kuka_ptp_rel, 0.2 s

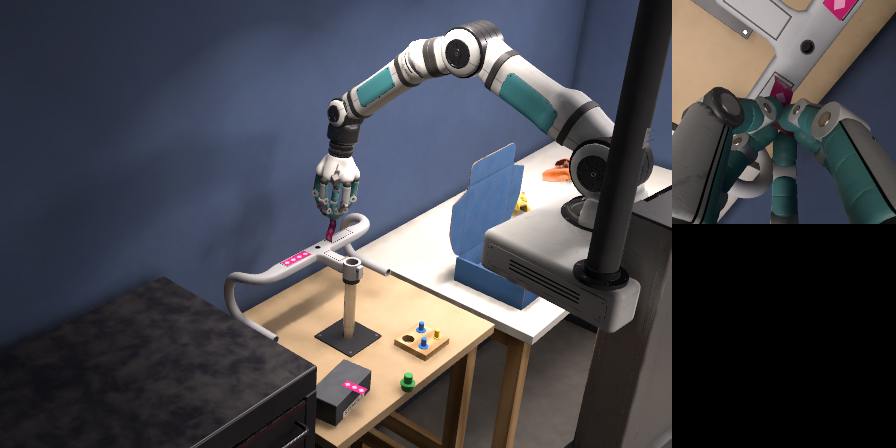R joints -4 61 69 10 51 8, 719 78 293, -2 14 -99, 98 -19 -4, 14, tips 0 -15 146, 7 -2 146, 9 13 146, -8 12 145, -12 -4 146. Torso joints 970. Base. Camera -636 1321 1251, 65 -60 -47, -66 -75 4

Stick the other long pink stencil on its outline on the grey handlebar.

PTP_REL {A1 0.36, A2 1.02, A3 -0.33, A4 -3.43, A5 -1.08, A6 2.23}
GRIP(12.6)
